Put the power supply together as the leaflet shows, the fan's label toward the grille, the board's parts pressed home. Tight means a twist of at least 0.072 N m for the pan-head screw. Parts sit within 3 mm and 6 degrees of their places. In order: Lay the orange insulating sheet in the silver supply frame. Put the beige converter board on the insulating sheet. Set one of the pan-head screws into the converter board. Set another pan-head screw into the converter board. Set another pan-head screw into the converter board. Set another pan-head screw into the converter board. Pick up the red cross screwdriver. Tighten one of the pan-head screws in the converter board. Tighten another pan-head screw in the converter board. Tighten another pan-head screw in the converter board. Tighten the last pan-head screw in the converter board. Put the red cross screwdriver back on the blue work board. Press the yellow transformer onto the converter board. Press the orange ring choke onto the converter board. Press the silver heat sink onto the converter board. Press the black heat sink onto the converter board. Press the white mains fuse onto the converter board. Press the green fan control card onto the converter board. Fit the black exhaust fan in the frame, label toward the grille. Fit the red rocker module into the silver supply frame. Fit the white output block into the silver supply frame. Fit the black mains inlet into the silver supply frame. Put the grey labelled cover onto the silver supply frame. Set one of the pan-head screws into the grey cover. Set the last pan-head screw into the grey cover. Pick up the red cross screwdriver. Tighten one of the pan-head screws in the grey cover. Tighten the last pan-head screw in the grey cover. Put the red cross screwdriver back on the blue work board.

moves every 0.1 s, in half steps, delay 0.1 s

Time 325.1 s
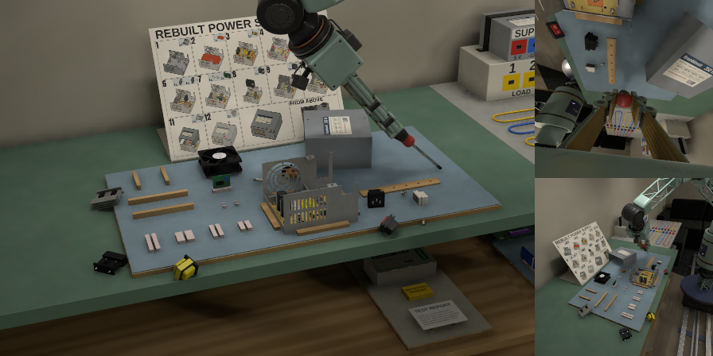C528 R557673627557580516472500596031e613557588

R473552492491500537500
R475550493490500540500
R478550494489500541500
R482552496488500539500
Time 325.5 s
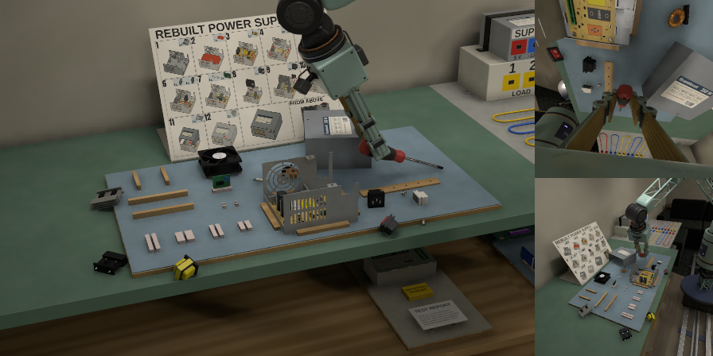C528 R551684626537592511472499596031e619547589

R486552496489502536500
R490542499490502531500
R495530498492502523500
R497520499495502515500
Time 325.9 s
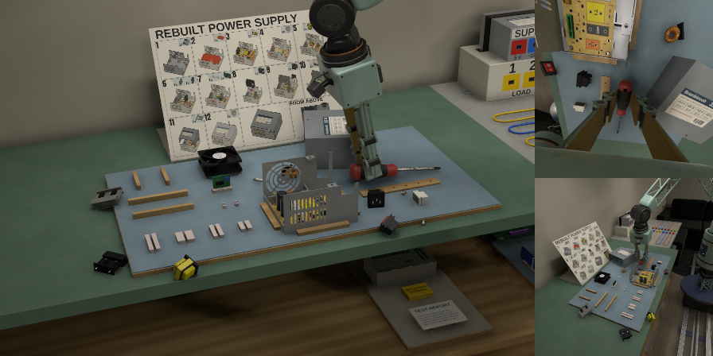C528 R549693625518598506472500596031e625541592

R497514499496500509500
R497510499
hold
R497510499500500504500
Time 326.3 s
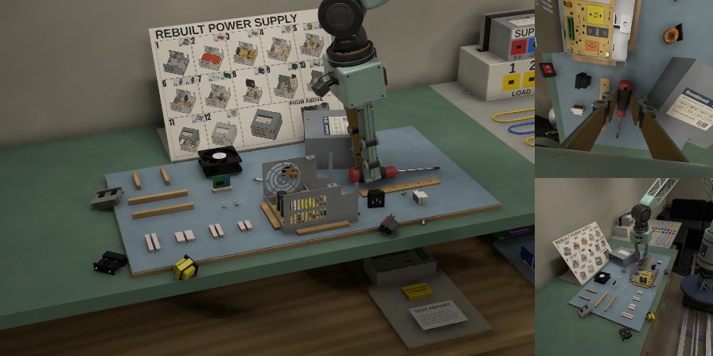C528 R549694625516599504472500596031e626540593

hold
R500500500499500498500
hold
R500500500500500500500
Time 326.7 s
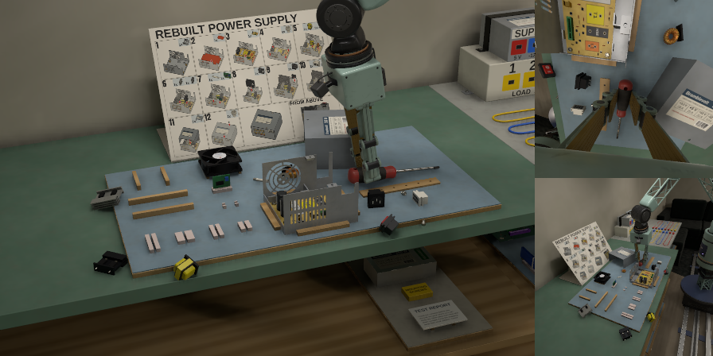C528 R549694625517598504472501596031e626541593

hold
R500500500
hold
hold
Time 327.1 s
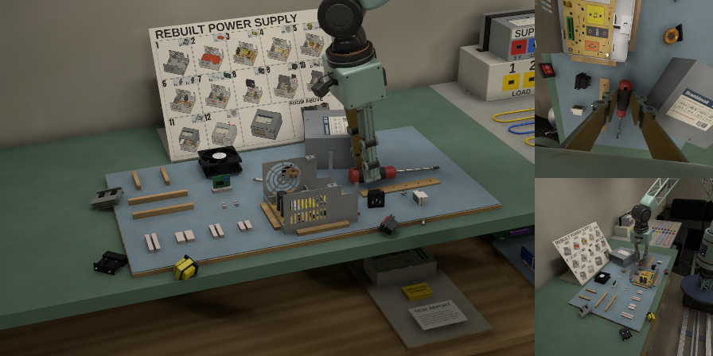C528 R549694625516599505472500596031e626540593

hold
R500500500500500500510
R500500500500500500505
hold
hold
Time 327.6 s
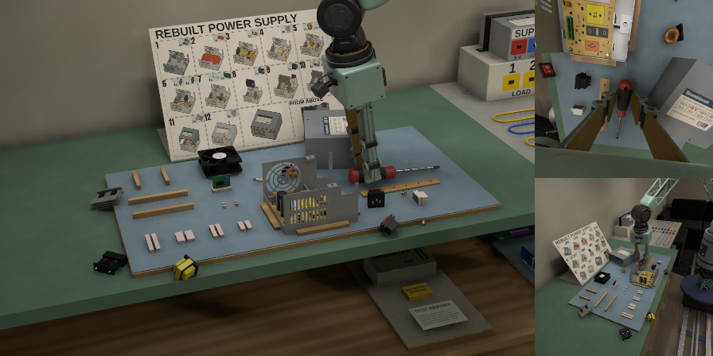C528 R549694625516599505472500596041e626540593

R500500500500500500503
hold
hold
hold
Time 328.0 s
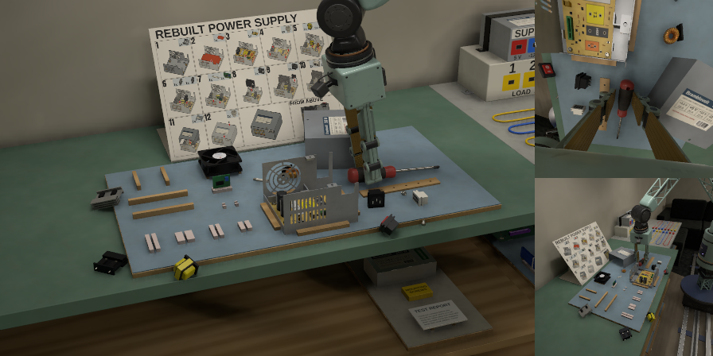C528 R549694625516599505472500596044e626540593

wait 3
R499498498499500503500
R499494498498500505500
R500476500
R500456500
